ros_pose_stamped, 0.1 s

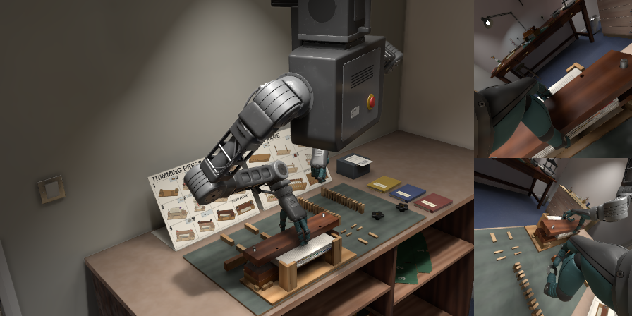R 198 -301 176, 0 0 -100, -29 96 0, 10, tips 18 30 107, 18 63 108, 6 45 64, -10 42 57. L 128 38 131, 0 -2 -100, 95 -32 1, 89, tips 19 3 124, 21 -101 125, 4 -100 126, -10 -40 66. Base. Camera -661 1316 1059, 57 -72 -39, -80 -60 -6
right_pose: {position: {x: 0.1983, y: -0.3010, z: 0.1760}, orientation: {x: -0.145, y: 0.989, z: -0.002, w: 0.001}}
right_gripper: {position: 0.0095}
right_thumb: {thumb_x: 0.0182, thumb_y: 0.0296, thumb_z: 0.1071}
right_index: {index_x: 0.0177, index_y: 0.0632, index_z: 0.1078}
right_middle: {middle_x: 0.0062, middle_y: 0.0450, middle_z: 0.0641}
right_ring: {ring_x: -0.0104, ring_y: 0.0424, ring_z: 0.0571}
left_pose: {position: {x: 0.1282, y: 0.0378, z: 0.1314}, orientation: {x: 0.814, y: 0.581, z: -0.007, w: 0.010}}
left_gripper: {position: 0.0889}
left_thumb: {thumb_x: 0.0188, thumb_y: 0.0031, thumb_z: 0.1239}
left_index: {index_x: 0.0206, index_y: -0.1014, index_z: 0.1251}
left_middle: {middle_x: 0.0038, middle_y: -0.1001, middle_z: 0.1259}
left_ring: {ring_x: -0.0100, ring_y: -0.0403, ring_z: 0.0663}
base: {forward: 0.0000, left: 0.0000, turn_left: 0.000}

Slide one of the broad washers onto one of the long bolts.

right_pose: {position: {x: 0.1980, y: -0.3007, z: 0.1767}, orientation: {x: -0.145, y: 0.989, z: -0.002, w: 0.001}}
right_gripper: {position: 0.0000}
right_thumb: {thumb_x: 0.0185, thumb_y: 0.0337, thumb_z: 0.1057}
right_index: {index_x: 0.0187, index_y: 0.0595, index_z: 0.1065}
right_middle: {middle_x: 0.0061, middle_y: 0.0450, middle_z: 0.0640}
right_ring: {ring_x: -0.0104, ring_y: 0.0424, ring_z: 0.0570}
left_pose: {position: {x: 0.1282, y: 0.0378, z: 0.1324}, orientation: {x: 0.814, y: 0.581, z: -0.007, w: 0.010}}
left_gripper: {position: 0.0898}
left_thumb: {thumb_x: 0.0157, thumb_y: 0.0052, thumb_z: 0.1240}
left_index: {index_x: 0.0228, index_y: -0.0983, index_z: 0.1251}
left_middle: {middle_x: 0.0058, middle_y: -0.0987, middle_z: 0.1249}
left_ring: {ring_x: -0.0100, ring_y: -0.0403, ring_z: 0.0665}
base: {forward: 0.0001, left: 0.0001, turn_left: 0.000}
